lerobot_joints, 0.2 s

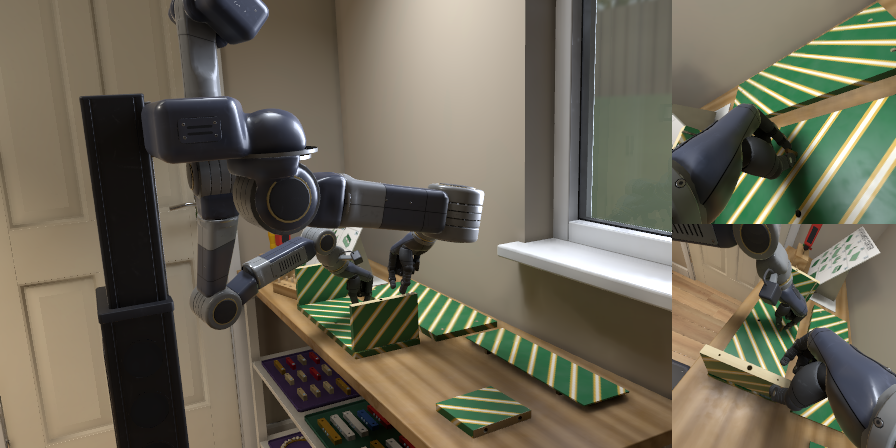R joints -3 78 -90 53 112 -60 -37, 469 156 911, -22 -2 -97, 4 100 -3, 19, tips 15 23 124, 16 70 125, 6 43 74, -10 40 66, -22 39 60. L joints 90 10 -74 102 6 -66 7, 458 343 804, 3 0 -100, -94 -34 -2, 0, tips 15 -35 124, 16 -55 126, 6 -44 67, -10 -42 59, -22 -41 54. Torso joints 590. Base. Camera -159 -1018 1330, 37 91 -20, 92 -39 -6
{"right_j1.pos": -3.3, "right_j2.pos": 78.1, "right_j3.pos": -90.1, "right_j4.pos": 52.6, "right_j5.pos": 111.7, "right_j6.pos": -60.0, "right_j7.pos": -36.9, "right_grip.pos": 20, "right_thumb_x.pos": 15.2, "right_thumb_y.pos": 22.8, "right_thumb_z.pos": 124.4, "right_index_x.pos": 15.5, "right_index_y.pos": 70.4, "right_index_z.pos": 125.2, "right_middle_x.pos": 6.4, "right_middle_y.pos": 43.1, "right_middle_z.pos": 74.2, "right_ring_x.pos": -10.1, "right_ring_y.pos": 40.2, "right_ring_z.pos": 66.0, "right_little_x.pos": -21.5, "right_little_y.pos": 39.2, "right_little_z.pos": 59.6, "left_j1.pos": 90.1, "left_j2.pos": 9.6, "left_j3.pos": -74.4, "left_j4.pos": 102.3, "left_j5.pos": 5.8, "left_j6.pos": -66.4, "left_j7.pos": 7.1, "left_grip.pos": 0, "left_thumb_x.pos": 15.0, "left_thumb_y.pos": -35.0, "left_thumb_z.pos": 124.3, "left_index_x.pos": 16.1, "left_index_y.pos": -54.8, "left_index_z.pos": 125.9, "left_middle_x.pos": 6.4, "left_middle_y.pos": -44.3, "left_middle_z.pos": 66.7, "left_ring_x.pos": -9.8, "left_ring_y.pos": -41.7, "left_ring_z.pos": 59.5, "left_little_x.pos": -21.7, "left_little_y.pos": -40.8, "left_little_z.pos": 54.0, "t1.pos": 590.0, "forward.pos": 0.0, "left.pos": 0.0, "turn_left.pos": 0.0}

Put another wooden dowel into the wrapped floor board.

{"right_j1.pos": -3.2, "right_j2.pos": 78.1, "right_j3.pos": -90.1, "right_j4.pos": 52.7, "right_j5.pos": 111.7, "right_j6.pos": -60.0, "right_j7.pos": -36.9, "right_grip.pos": 19, "right_thumb_x.pos": 15.0, "right_thumb_y.pos": 22.6, "right_thumb_z.pos": 124.4, "right_index_x.pos": 15.2, "right_index_y.pos": 70.0, "right_index_z.pos": 124.9, "right_middle_x.pos": 6.3, "right_middle_y.pos": 43.5, "right_middle_z.pos": 73.6, "right_ring_x.pos": -10.1, "right_ring_y.pos": 40.3, "right_ring_z.pos": 65.9, "right_little_x.pos": -21.2, "right_little_y.pos": 39.2, "right_little_z.pos": 59.6, "left_j1.pos": 90.2, "left_j2.pos": 9.6, "left_j3.pos": -74.4, "left_j4.pos": 102.2, "left_j5.pos": 5.8, "left_j6.pos": -66.4, "left_j7.pos": 7.0, "left_grip.pos": 3, "left_thumb_x.pos": 15.0, "left_thumb_y.pos": -32.0, "left_thumb_z.pos": 124.3, "left_index_x.pos": 16.1, "left_index_y.pos": -57.8, "left_index_z.pos": 125.9, "left_middle_x.pos": 6.4, "left_middle_y.pos": -44.3, "left_middle_z.pos": 67.2, "left_ring_x.pos": -9.9, "left_ring_y.pos": -41.7, "left_ring_z.pos": 58.9, "left_little_x.pos": -21.4, "left_little_y.pos": -40.8, "left_little_z.pos": 54.1, "t1.pos": 589.9, "forward.pos": 0.0, "left.pos": 0.3, "turn_left.pos": 0.0}
